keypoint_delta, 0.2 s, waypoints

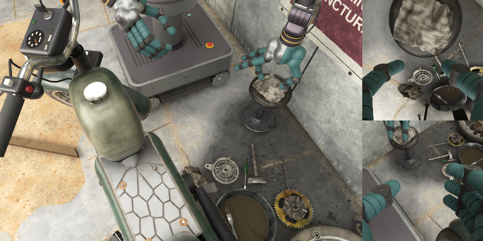R -83 726 806, 73 65 -22, -29 0 -96, 90, tips 0 -61 232, 37 58 234, 0 58 235, -37 58 235. L 390 914 741, -1 100 -1, 84 1 -55, 74, tips 0 53 232, 37 -164 206, 0 -50 234, -37 -164 206. Camera 1347, -2 86 50, 100 3 0

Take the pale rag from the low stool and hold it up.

R502500500503499501499498493t500501500i500500500m500500500r500500500 L514501517497500487507501515t500500500i500500500m500500500r500500500
